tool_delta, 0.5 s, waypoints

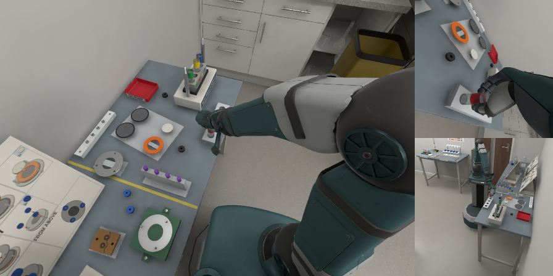R 14 591 416, 24 92 30, -79 0 62, 23, tips 15 27 125, 24 65 126, 7 65 126. Base. Camera 1462, 0 85 53, 100 0 0

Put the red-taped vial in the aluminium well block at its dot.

R500500500500500500482t501514496i499493498m499495498 B500500500
